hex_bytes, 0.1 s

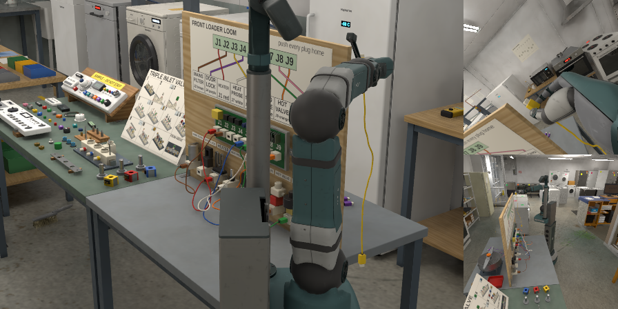R 341 384 1792, -27 18 95, 96 5 26, 5, tips 16 32 124, 16 60 125, 7 45 63. Base. Camera 995, 0 33 94, 100 1 0

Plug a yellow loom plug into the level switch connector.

800800800800800800FFF8008008008008008008008008006D880479A
